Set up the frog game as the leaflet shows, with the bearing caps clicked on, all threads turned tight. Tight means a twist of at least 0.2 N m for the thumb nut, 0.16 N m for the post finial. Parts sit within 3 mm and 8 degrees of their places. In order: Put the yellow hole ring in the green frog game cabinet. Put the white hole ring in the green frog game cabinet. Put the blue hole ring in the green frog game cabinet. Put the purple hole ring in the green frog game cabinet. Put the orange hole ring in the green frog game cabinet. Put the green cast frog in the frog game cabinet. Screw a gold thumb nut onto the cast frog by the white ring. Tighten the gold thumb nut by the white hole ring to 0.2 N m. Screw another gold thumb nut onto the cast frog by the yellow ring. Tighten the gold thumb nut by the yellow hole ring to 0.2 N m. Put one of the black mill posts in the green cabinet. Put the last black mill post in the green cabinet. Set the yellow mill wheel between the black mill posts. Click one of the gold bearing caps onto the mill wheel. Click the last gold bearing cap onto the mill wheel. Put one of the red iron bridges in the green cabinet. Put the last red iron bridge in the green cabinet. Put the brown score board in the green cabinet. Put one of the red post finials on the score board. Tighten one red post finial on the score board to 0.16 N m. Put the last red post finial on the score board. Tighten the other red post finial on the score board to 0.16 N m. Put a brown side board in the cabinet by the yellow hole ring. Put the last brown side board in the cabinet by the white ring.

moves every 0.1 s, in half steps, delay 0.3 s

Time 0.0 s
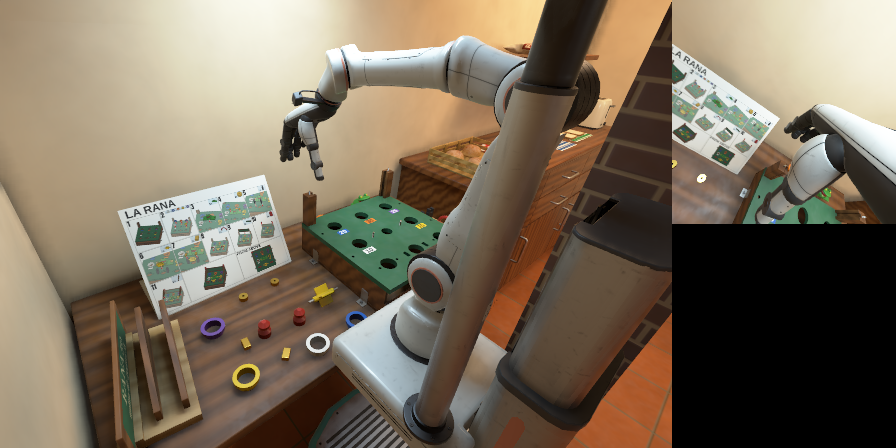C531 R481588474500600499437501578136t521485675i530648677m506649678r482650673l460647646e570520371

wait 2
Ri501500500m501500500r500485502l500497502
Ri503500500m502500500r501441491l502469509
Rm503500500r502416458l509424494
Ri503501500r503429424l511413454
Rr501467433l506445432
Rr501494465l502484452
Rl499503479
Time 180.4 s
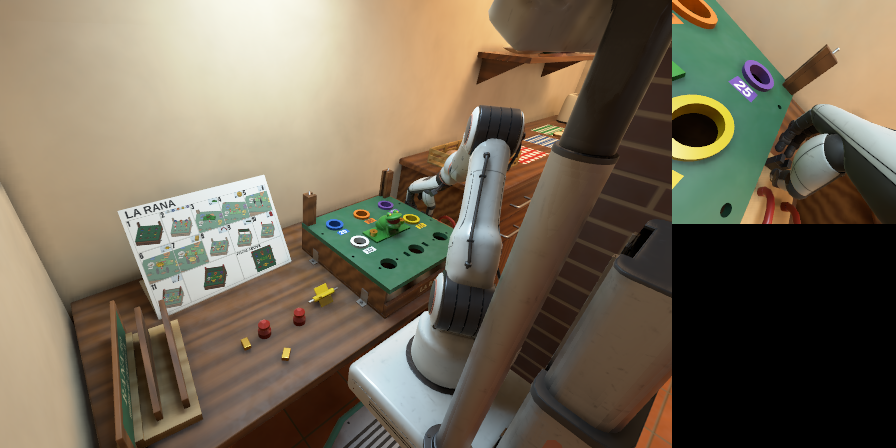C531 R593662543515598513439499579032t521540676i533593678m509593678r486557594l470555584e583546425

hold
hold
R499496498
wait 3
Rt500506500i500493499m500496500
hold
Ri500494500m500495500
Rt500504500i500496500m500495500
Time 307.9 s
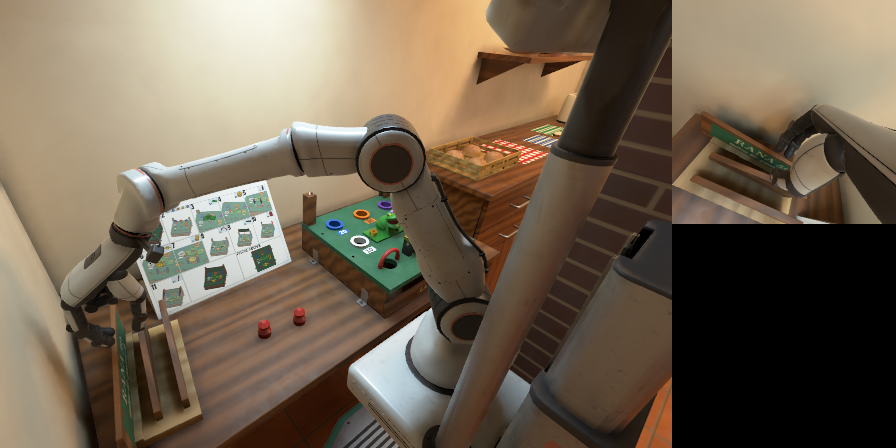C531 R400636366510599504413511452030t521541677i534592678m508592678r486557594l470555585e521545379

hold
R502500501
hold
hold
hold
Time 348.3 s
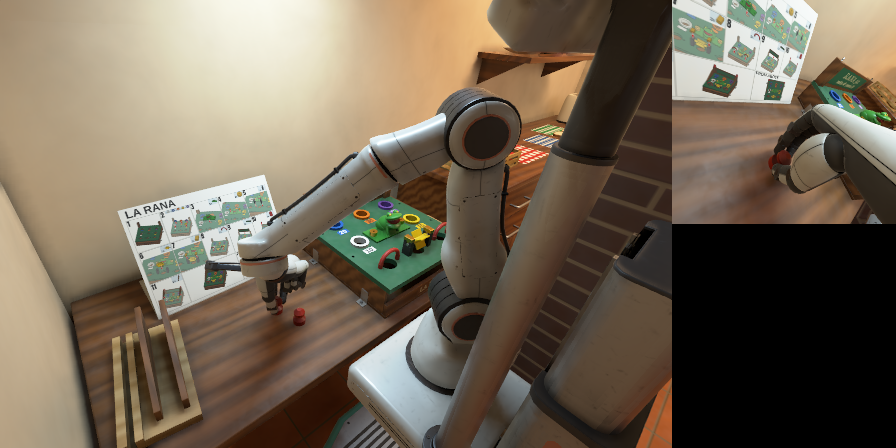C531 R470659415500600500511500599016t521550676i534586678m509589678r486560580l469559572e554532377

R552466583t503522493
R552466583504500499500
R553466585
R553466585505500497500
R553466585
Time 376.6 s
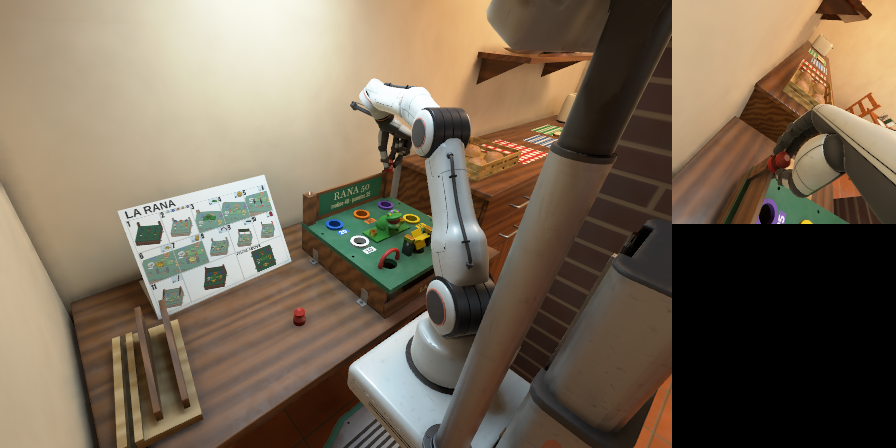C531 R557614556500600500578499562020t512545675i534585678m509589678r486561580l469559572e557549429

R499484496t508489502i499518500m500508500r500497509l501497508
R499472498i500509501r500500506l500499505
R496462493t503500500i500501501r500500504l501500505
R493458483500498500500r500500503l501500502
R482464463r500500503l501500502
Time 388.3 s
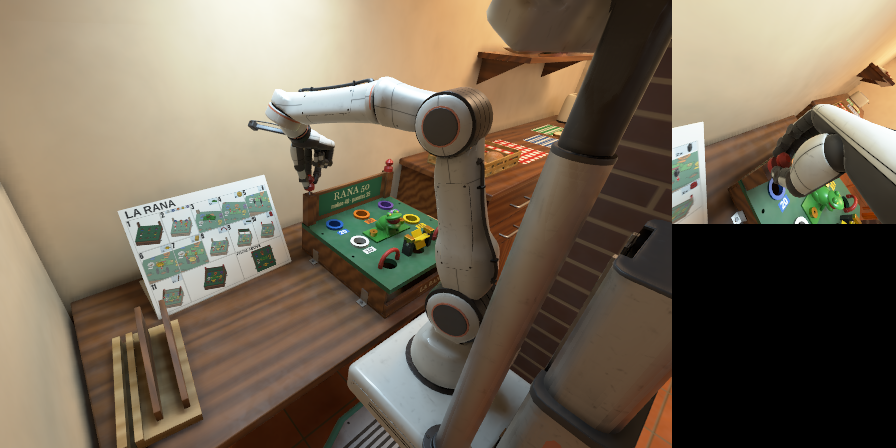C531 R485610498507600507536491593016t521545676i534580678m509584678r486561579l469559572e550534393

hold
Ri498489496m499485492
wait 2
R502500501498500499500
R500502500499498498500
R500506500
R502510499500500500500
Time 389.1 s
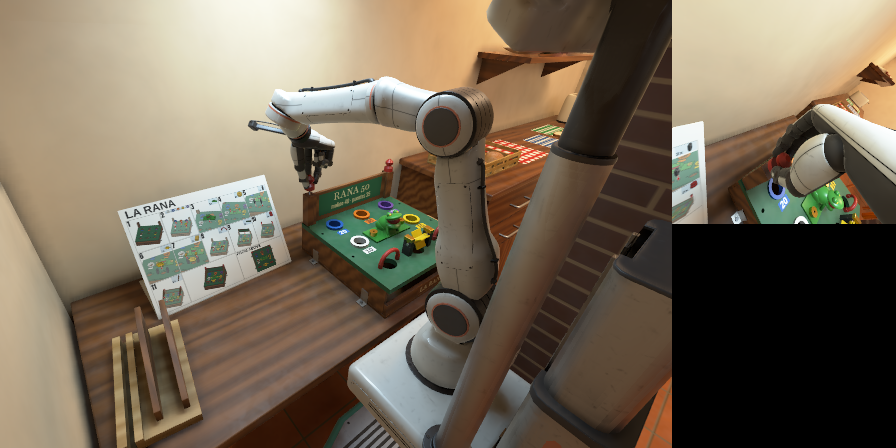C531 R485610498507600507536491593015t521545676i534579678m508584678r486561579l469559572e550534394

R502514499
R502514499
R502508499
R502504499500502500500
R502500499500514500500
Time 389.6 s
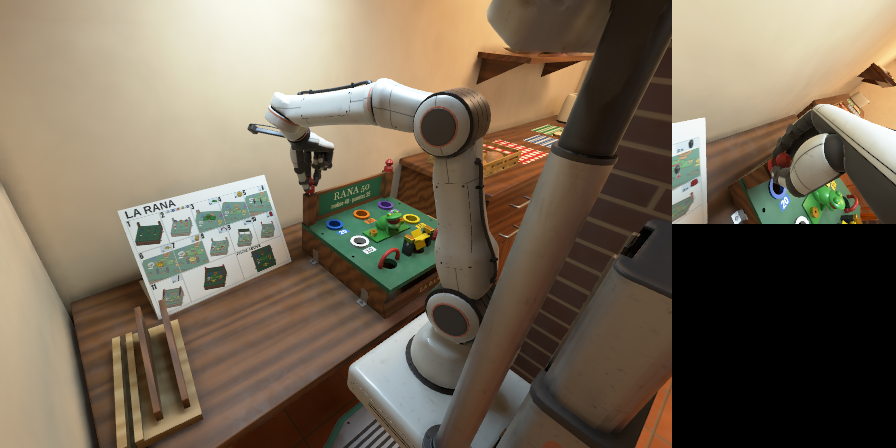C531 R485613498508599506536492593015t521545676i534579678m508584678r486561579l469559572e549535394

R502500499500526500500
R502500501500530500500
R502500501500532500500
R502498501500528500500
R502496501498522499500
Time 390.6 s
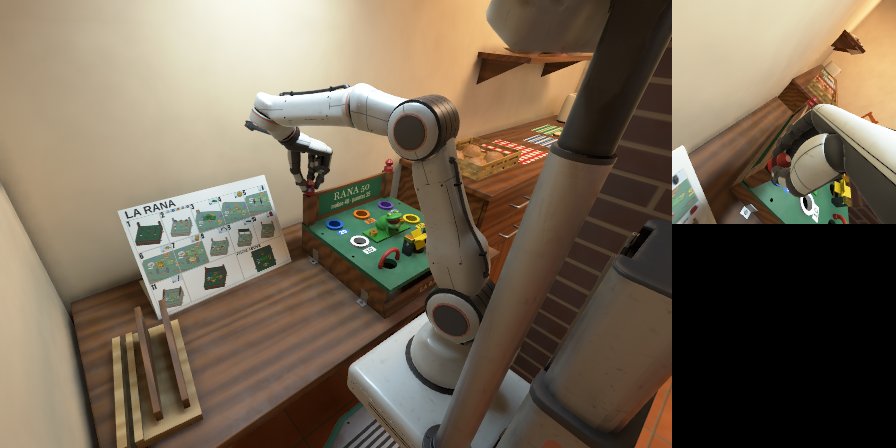C531 R485614498510600502565492575015t521545676i534579678m508584678r486561579l469559572e540539401

R501498498t499500500i500499500m500500501
Rt500499500i500501500m500501500
Rt500498500i500501500m500502500
R504494499499496504500t500498500i499502499m500502499
R507488498497490510500t500497500i500502500m500503500
R507486498496488513500t500491500i500513499m500510499r500498505l500498504
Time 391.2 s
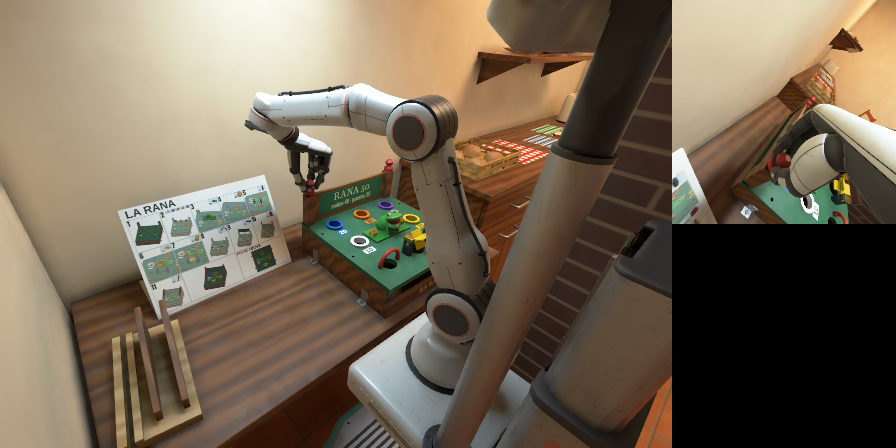C531 R485614498509600503565492575019t521544676i535581678m508586679r486561579l469559572e540539401

R511486497496490513500t500484500i500518499m500515500l500498505
R540494500t500488501i499519499m501511500r500498510l501498508
R565500505499498504500t500496500i499509500r500498507l501499506
R551502505t500503500i499501501r499500505l500500504
R519500500500500500500r500500503l500500502
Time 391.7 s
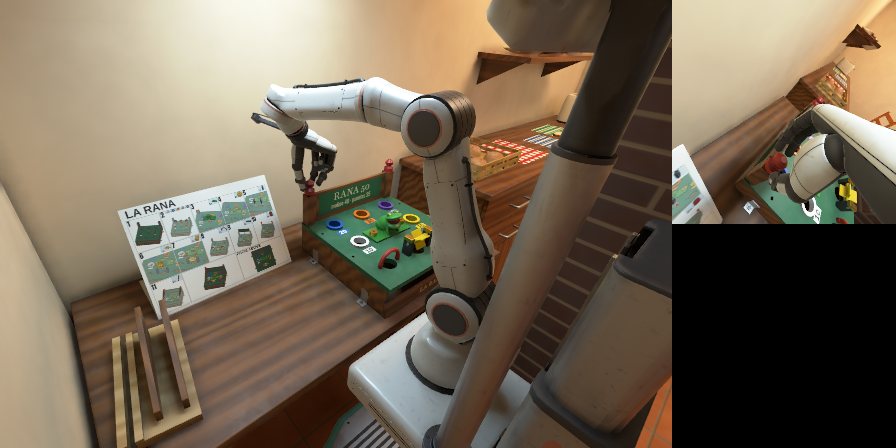C531 R486611497501600500560499580046t521531676i534597677m508599678r486559584l469557576e545537398

Rr500500503l500500502
Rl501500502
R501498502r500499502l501500502
R496498511l501499501
R489498522l501499501
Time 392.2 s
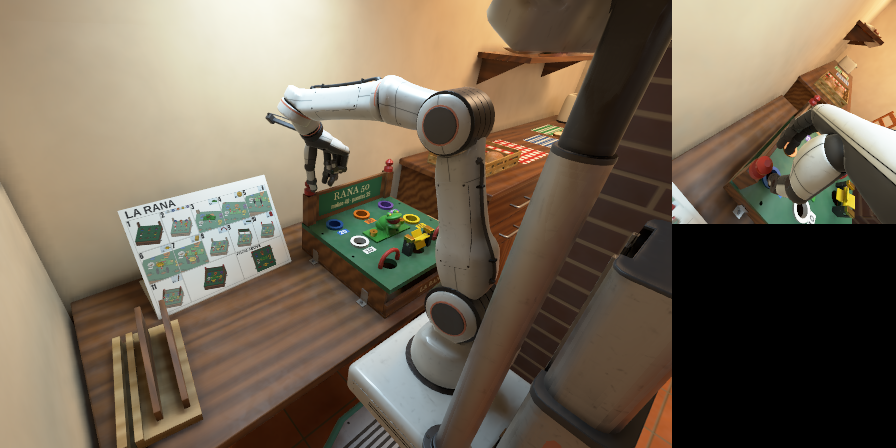C531 R494612498500600500559500581048t521531676i533601678m509601678r486558592l469556583e551534395

R475498522
R463498520
R467498527t511503501
R479498535t516508501
R484500526t516515500
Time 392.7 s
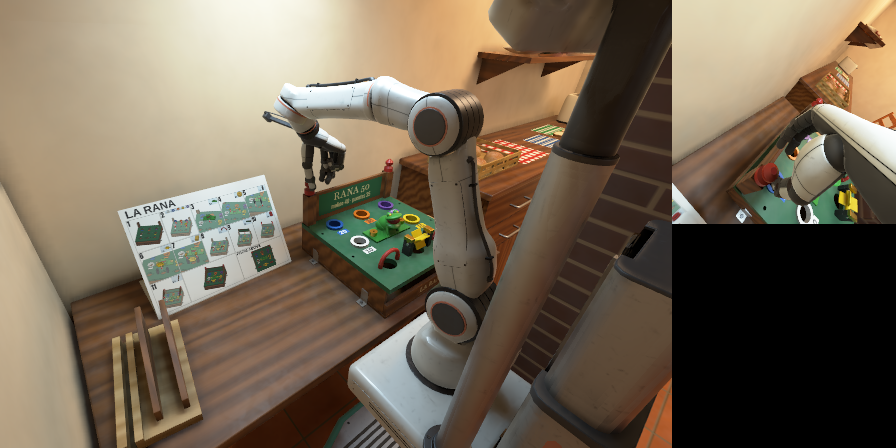C531 R491612502500600499559501581052t510528676i533601678m509601678r486557594l470556584e548536398

R482500503t509518499
R493498462t503510499
R512496439t496500500
R544496457t494496500
R567498491t494495500
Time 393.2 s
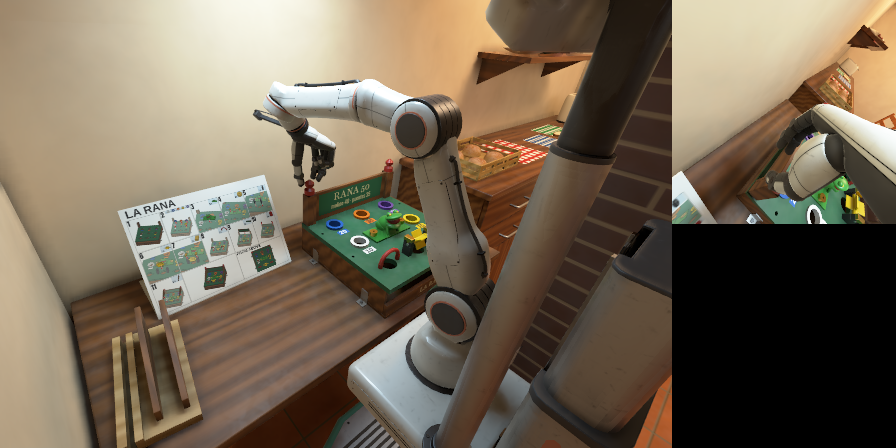C531 R484612505500600499559500581045t527535677i533601678m509601678r486557594l470556584e542539404

R545500516
R505500525
R475500522
R461498519t504502500
R465498527t510503501
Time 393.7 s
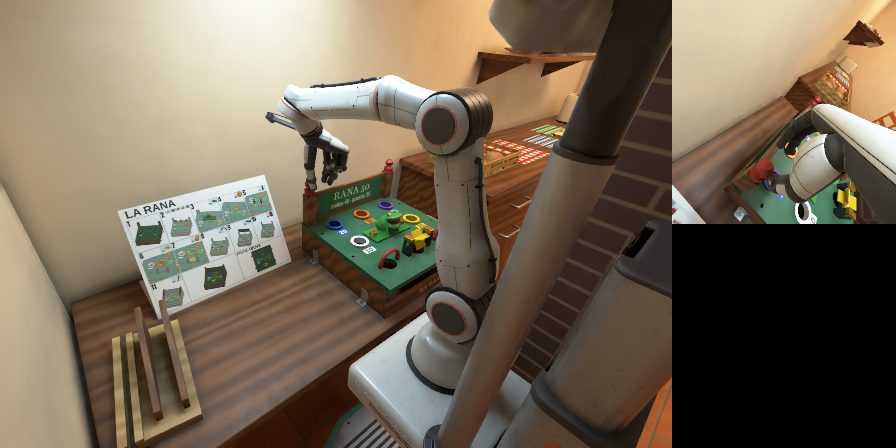C531 R493612500500600500559500581050t518530677i533601678m509601678r486557594l470556584e549535397

R479500535t516507501
R484500526t516514500
R482500503t509518498
R492498464t503512498
R512498441t497500500
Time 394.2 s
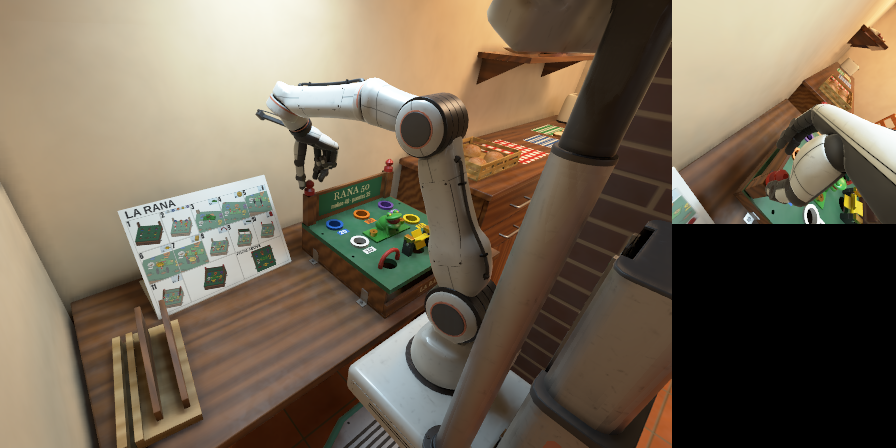C531 R485612506500600499559500581053t525527678i533601678m509601678r486557594l470556584e543539403

R544496457t494496501
R566498491t493494501
R545498516
R505498525
R475500522
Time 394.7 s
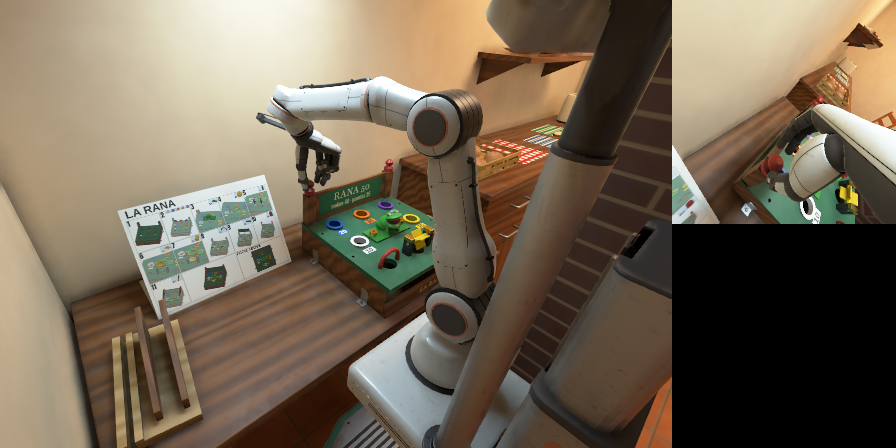C531 R490612498500600501559500581047t523532677i533601678m509601678r486557594l470556584e547536397

R461500517t504502500
R467500527t511503500
R479500535t515507500
R482500526t516514499
R482500503t509519498
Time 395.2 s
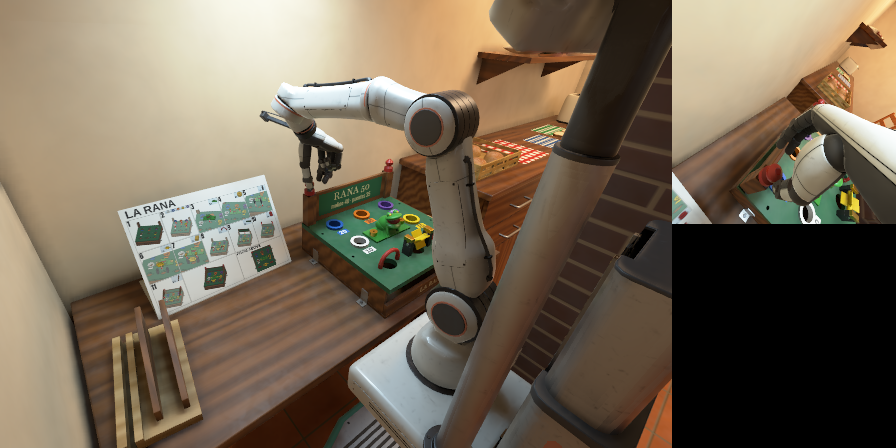C531 R489612502500600499559501581056t510524677i533601678m509601678r486557594l470556584e547537399

R492498466t504513498
R510496440t497501500
R544496457t494496501
R567498491t493494501
R545500516
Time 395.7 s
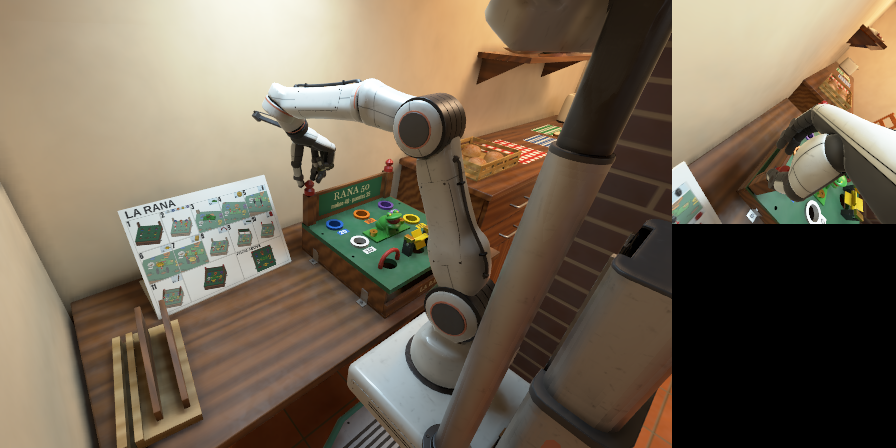C531 R484612501500600500559500581042t528538675i533601678m509601678r486557594l470556584e543538402

R505498525
R474498523
R461500519t504502500
R465500525t511503501
R479498535t516507501
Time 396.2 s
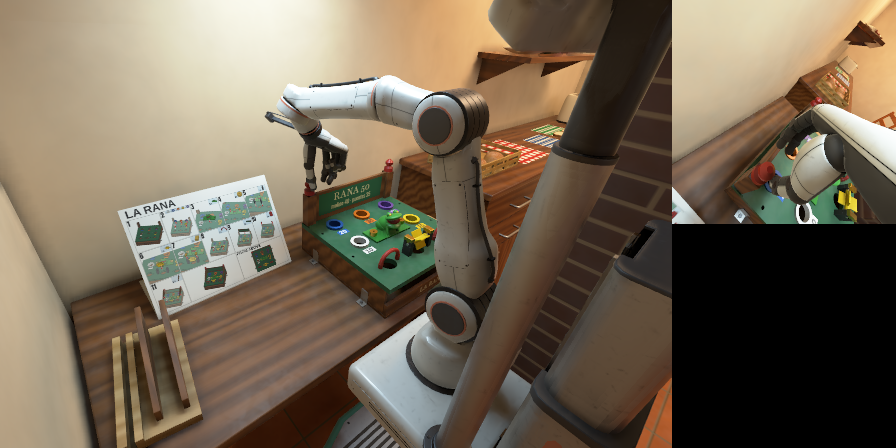C531 R493612501500600500559501581050t515530676i533601678m509601678r486557594l470556584e549535397

R484500526t517514500
R482500505t510518499
R492498464t504512498
R510498440t497501500
R544496457t494496500
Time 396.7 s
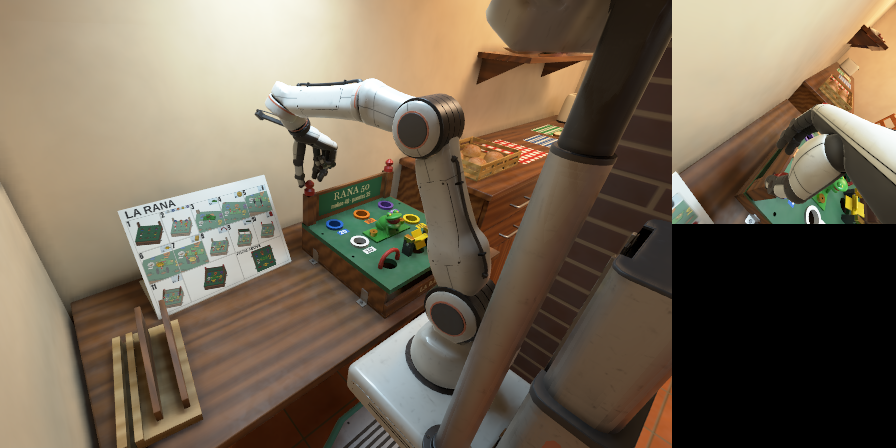C531 R485612506500600499559500581049t526531677i533601678m509601678r486557594l470556584e543539403

R566498491t493494501
R545498516t496497500
R507498525t498500500
R475500522
R461500517t504503500
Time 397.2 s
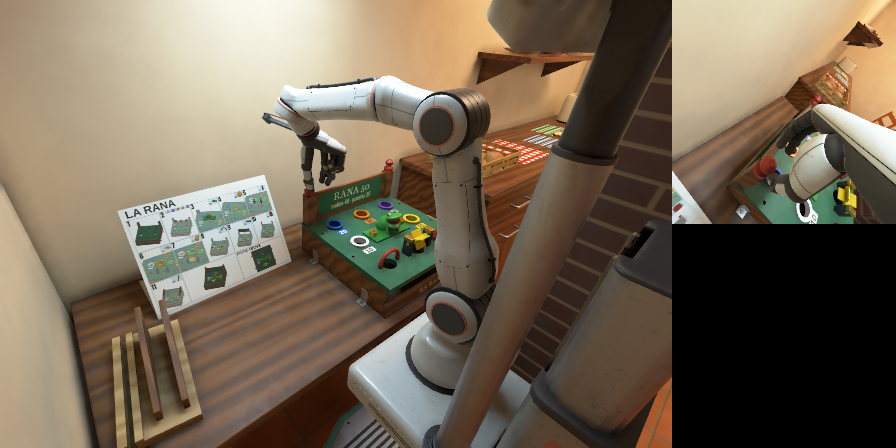C531 R493612499500600500559500581048t522532677i533601678m509601678r486557594l470556584e550535396

R467500527t510504500
R479498535t515507500
R484500526t516514500
R482500503t510519499
R492498466t504513498
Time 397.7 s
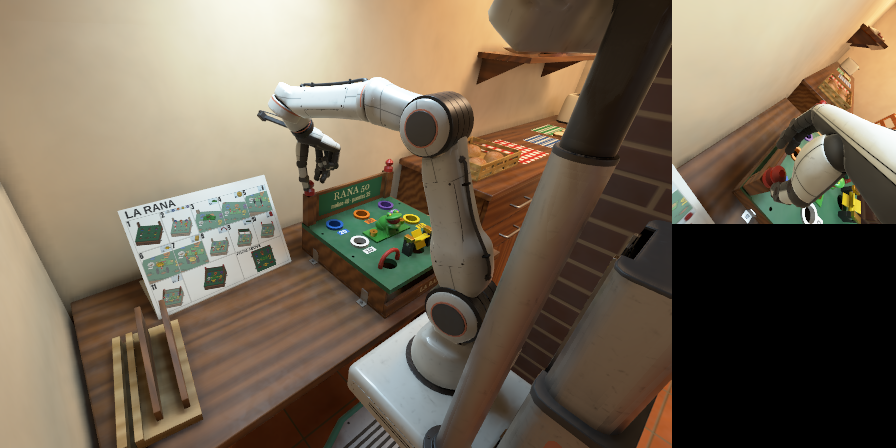C531 R487612504500600499559501581061t514519677i533601678m509601678r486557594l470556584e545537401

R510498440t497501500
R544496457t494496500
R567498491t493494501
R545498516
R505498525
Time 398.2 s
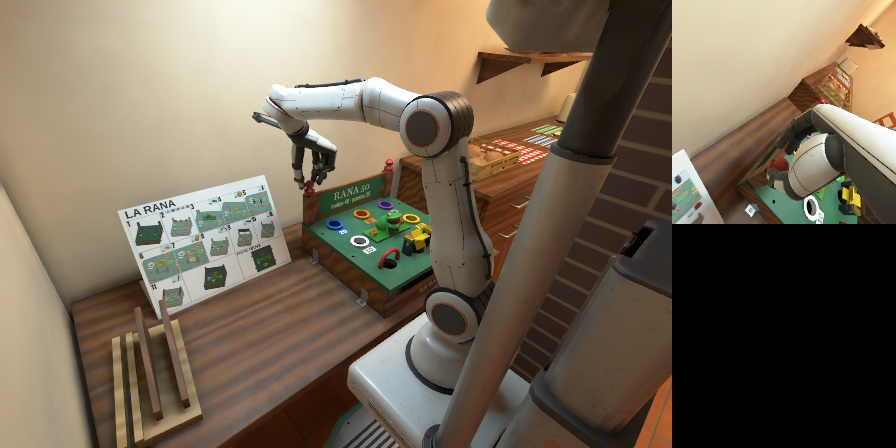C531 R486612498500600500559500581043t526537676i533601678m509601678r486557594l470555584e545537399

R475500522
R461500519t504502500
R467500527t510503500
R479500535t516506500
R482500526t516514500
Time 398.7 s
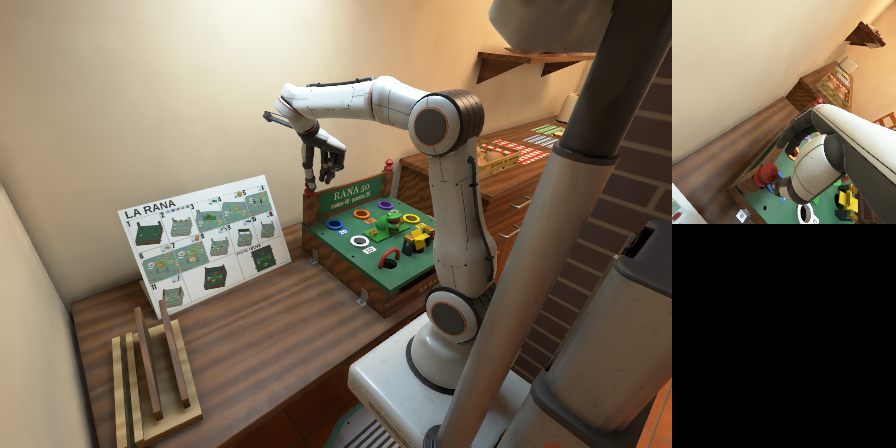C531 R491612501500600499559501581051t510529676i533601678m509601678r486557594l470556584e548536398

R482500505t510518499
R492498466t504512498
R512498441t497501500
R545496455t494496500
R566496489t493495501
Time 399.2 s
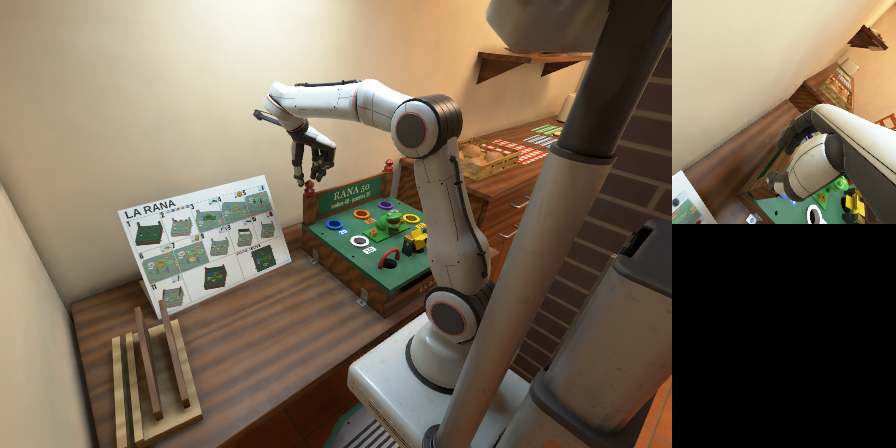C531 R484612504500600499559500581044t528536676i533601678m509601678r486557594l470556584e543539402

R549498503t496497500
R518500501
hold
hold
R496498511t501501500
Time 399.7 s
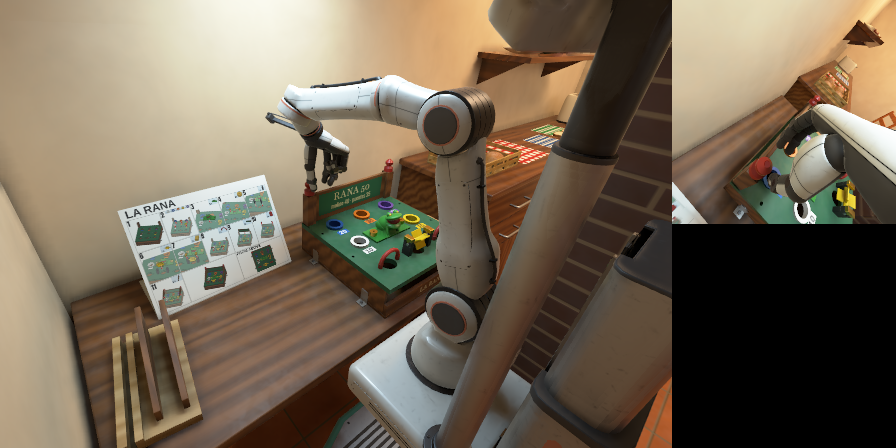C531 R494612498499600500559500581048t521532677i533601678m509601678r486557594l470556584e551534395

R489498524
R474498523
R463498518
R467498525t511504501
R479498535t516508501
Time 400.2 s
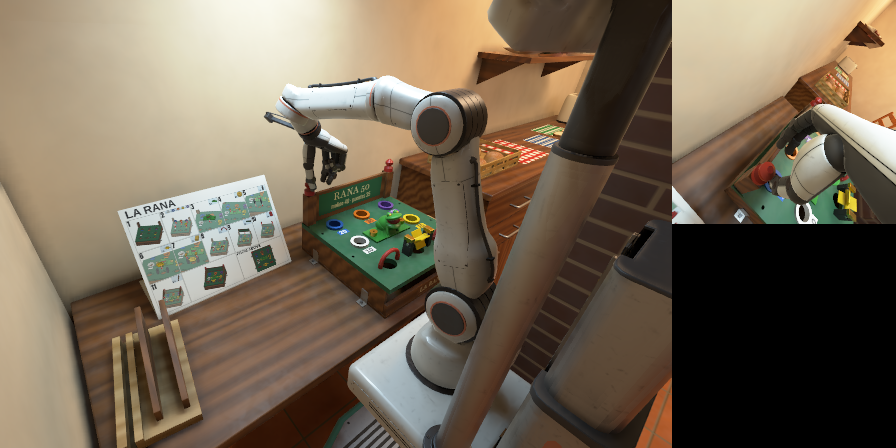C531 R493612501500600499559500581051t515529676i533601678m509601678r486557594l470556584e549535397

R484500526t515514500
R482500503t508518498
R492498464t502509498
R512496439t496500500
R544496457t494495501
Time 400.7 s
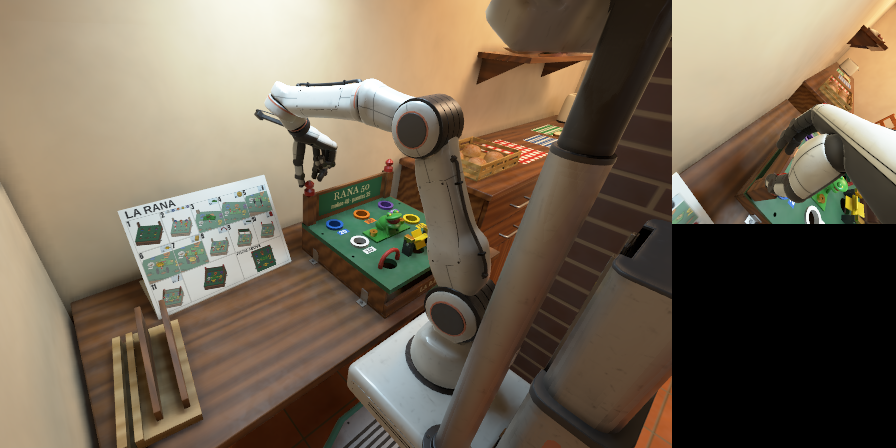C531 R485612506500600499559500581048t526532677i533601678m509601678r486557594l470556584e542539403

R567498491
R545500516
R505498525
R475500522
R461500519
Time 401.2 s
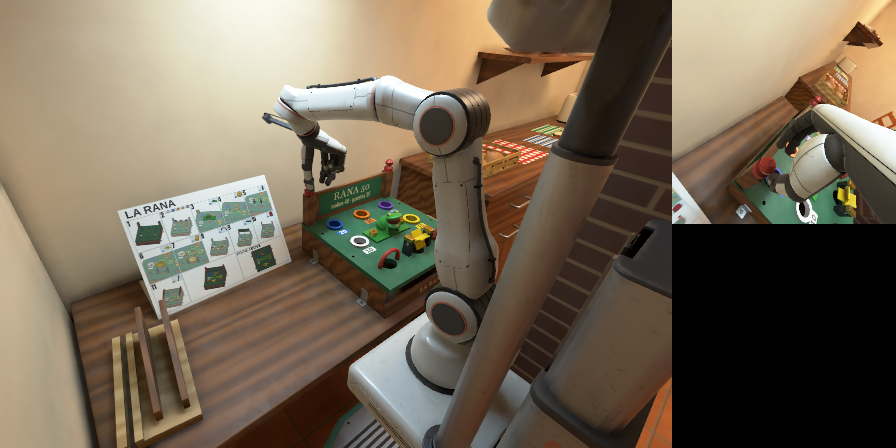C531 R494612499500600500559500581048t522532677i533601678m509601678r486557594l470556584e550535396

R467498527t510503500
R479498535t515507500
R484500526t515514499
R482500503t508518498
R492498464t503512498
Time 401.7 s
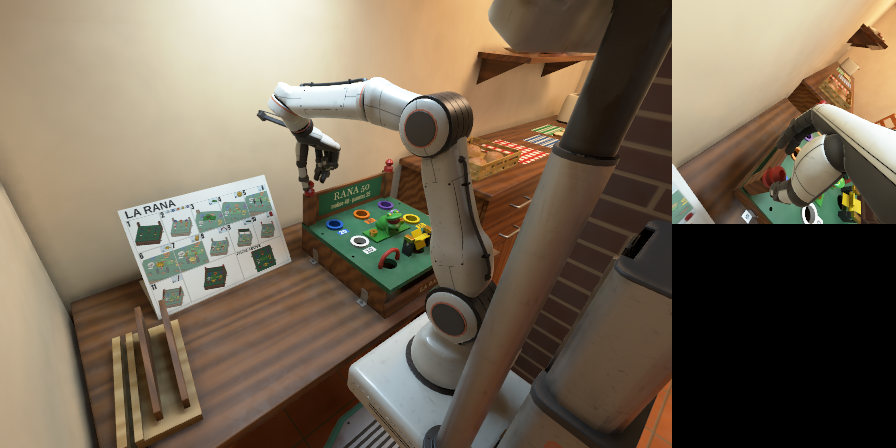C531 R487612504500600499559501581061t515519677i533601678m509601678r486557594l470556584e545537401

R512496441t497500500
R544496457t495496501
R566498489t494494501
R545500516
R507500525t498499500
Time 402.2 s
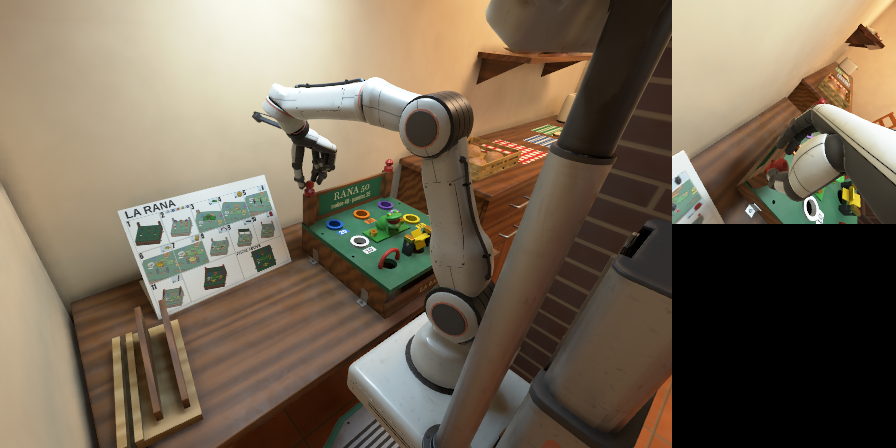C531 R486612498500600500559500581044t526536676i533601678m509601678r486557594l470555584e545537399

R475500522
R461498519t503502500
R467498527t510503501
R479498535t515507501
R482500526t516514500
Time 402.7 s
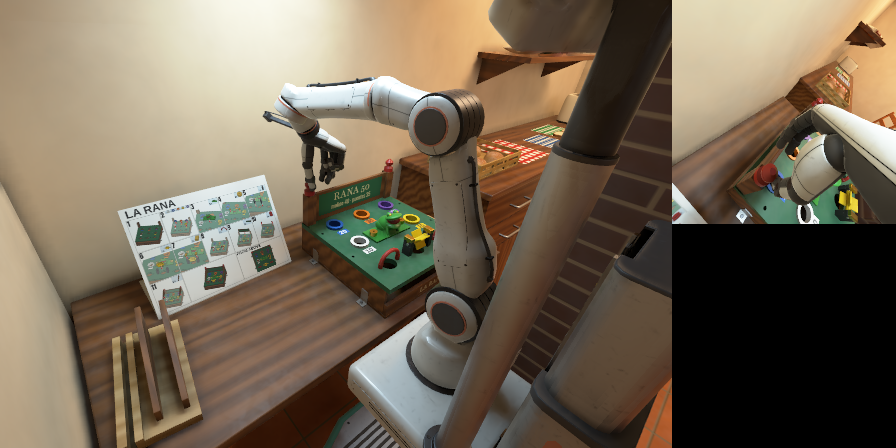C531 R491612502500600499559501581052t510528676i533601678m509601678r486557594l470556584e548536398

R482502505t510519498
R492498464t504513498
R510496440t497501500
R544496457t494496501
R567498491t494494501
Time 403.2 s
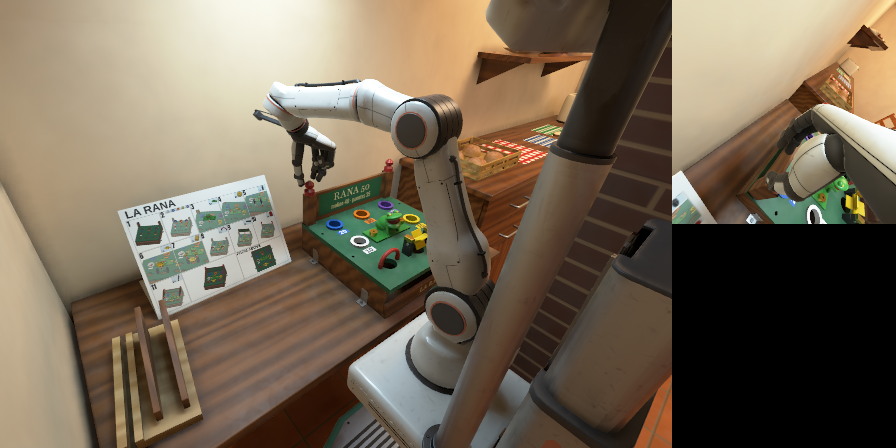C531 R484612505500600499559500581045t527535676i533601678m509601678r486557594l470556584e542539404

R545500516
R505500525
R473500521
R461498519
R467498527t510503500
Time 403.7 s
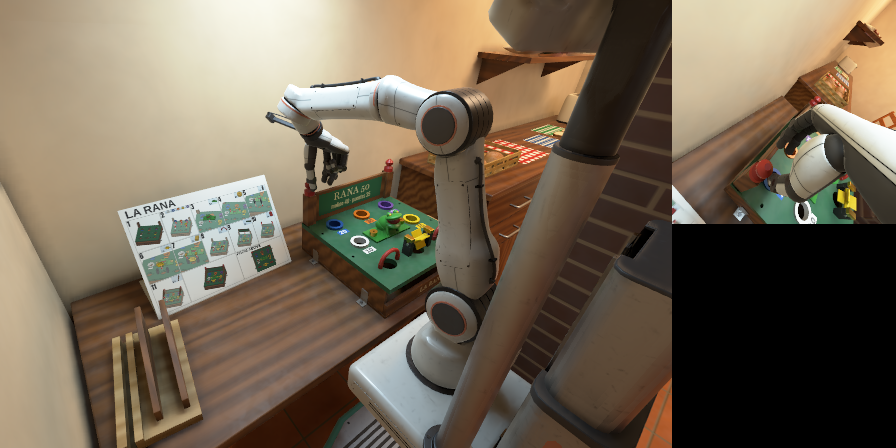C531 R494612500499600500559500581049t520531677i533601678m509601678r486557594l470556584e550535396

R479498535t515508500
R484498526t515515499
R482500503t509518498
R492500464t502510498
R510498440t496500500
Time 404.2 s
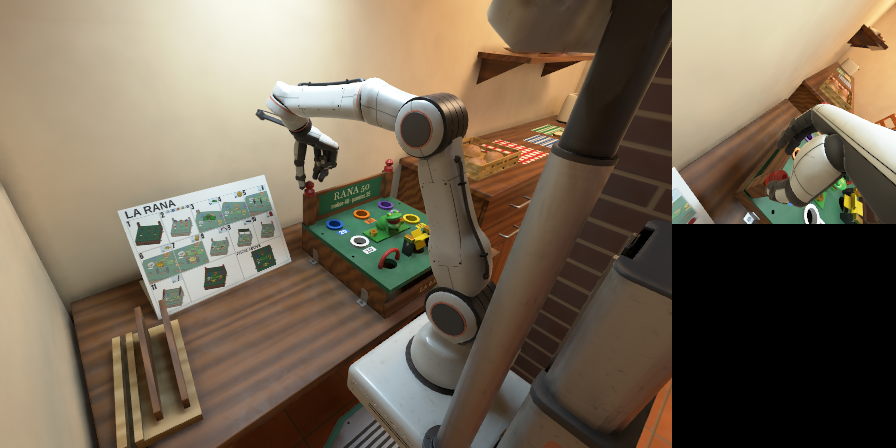C531 R486612506500600499559500581057t523523678i533601678m509601678r486557594l470556584e544538402

R544496457t494496501
R568498489t495495501
R545498516
R505498525t499499500
R475500522
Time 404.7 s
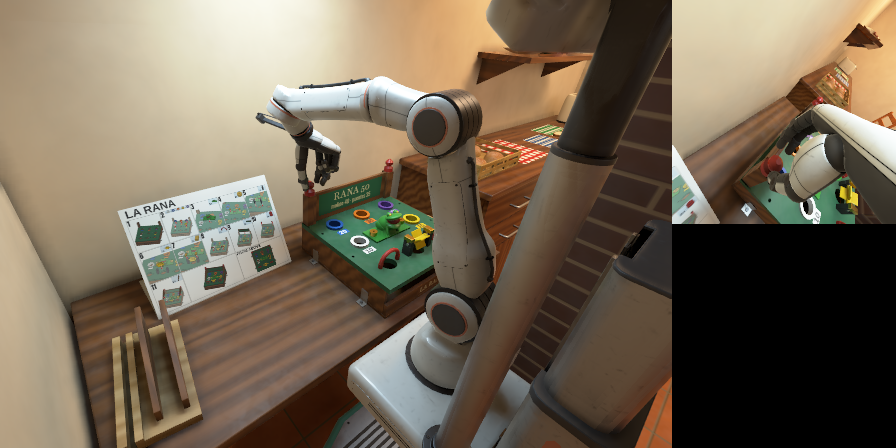C531 R490612498500600501559499581047t522533677i533601678m509601678r486557594l470555584e547536397

R461498519t504502500
R467498527t511503501
R475498534t518503502
R472498525t522507502
R465498506t532511502
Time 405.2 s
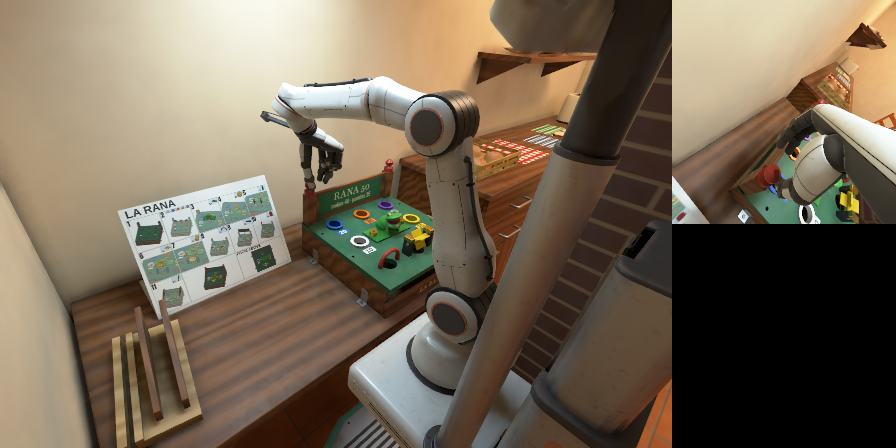C531 R489612503500600499558500581051t503529675i533601678m509601678r486557594l470555584e547537400

R474496475t538514502
R498496453t539518500
R541500462t509507499
R566498489t493497501
R548498515t486495501
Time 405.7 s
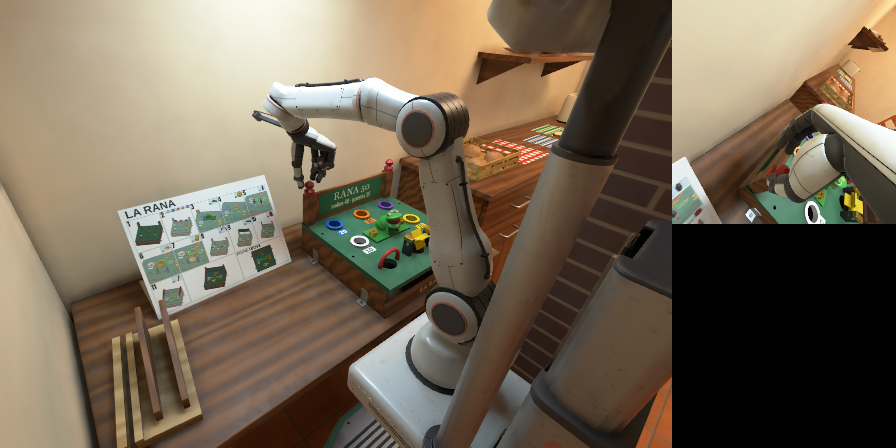C531 R484612501500600500558500581046t529534677i533601678m509601678r486557594l470555584e544538401

R513498527t485503499
R478498525t492505499
R463498520t498507499
R468498528t505508500
R479498535t514508500
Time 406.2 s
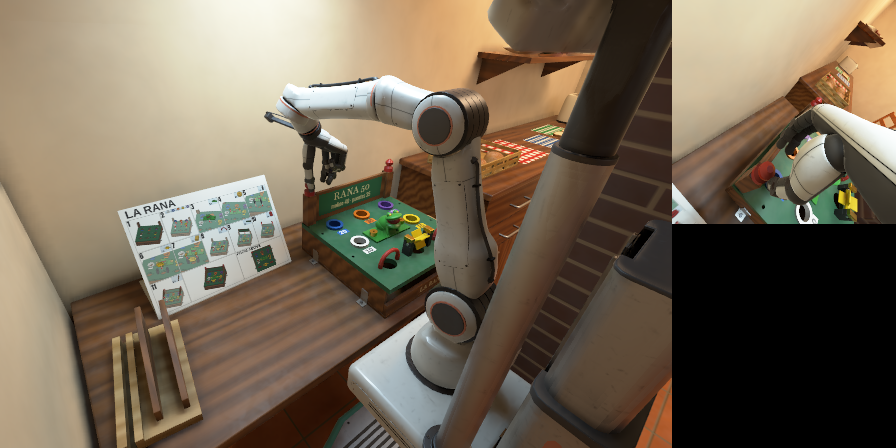C531 R491612501500600499559501581053t513527676i533601678m509601678r486557594l470555584e548536398

R479496527502502501500t518513500
R472496508t527518501
R482496478t531522500
R509500450t519520498
R544498459
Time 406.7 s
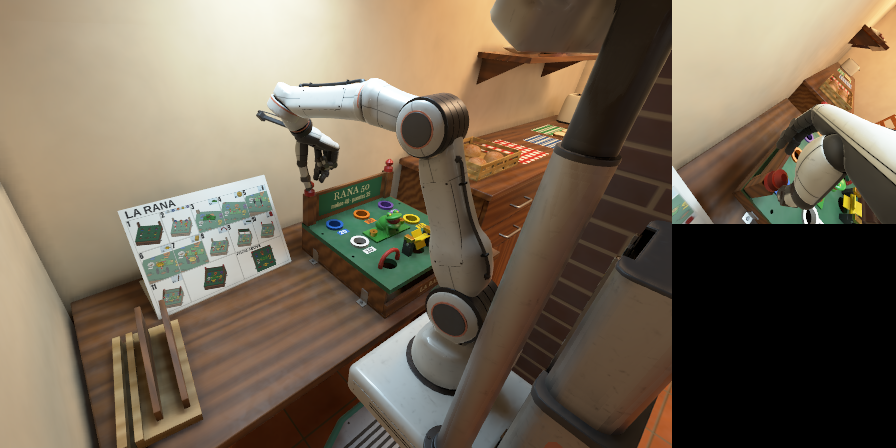C531 R486612504500600499558501581061t504519676i533601678m509601678r486557594l470555584e544538403

R567496487t502503500
R549498503t498502500
R515498505t494509499
R486500504501492498500t494511498
R472504502501482498500t492512498
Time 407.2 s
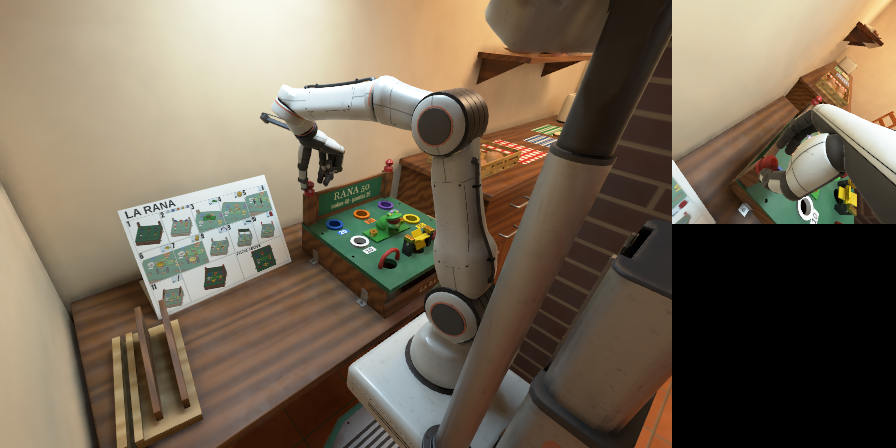C531 R492612497499600500559500581051t537529677i533601678m509601678r486557594l470555584e549535396

R471508499500472500500t491510498
R473510500500468500500t493506498
R484506499500476500500t495502499
R492504500502486501500t498499500
R498500499501494502500t500494501
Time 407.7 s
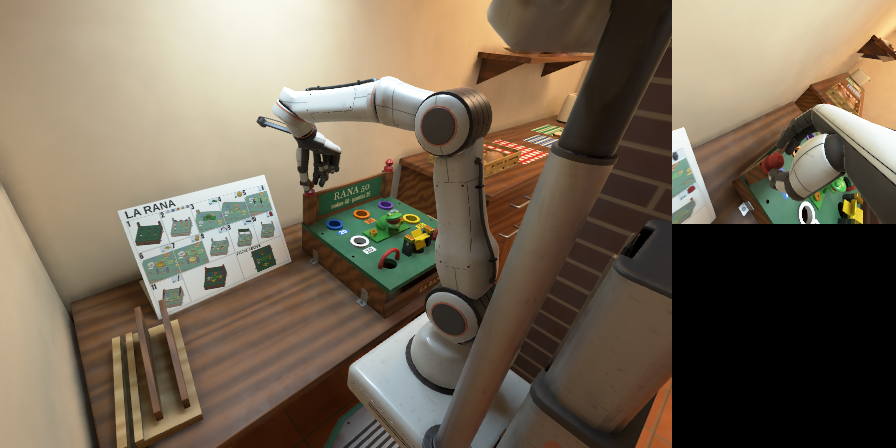C531 R487614497500600500546500589041t523539676i533601678m509601678r486557594l470555584e550535395

Rt501492502
hold
R501498498500500500500t501496501
hold
Rt501504500i500497500m500497500
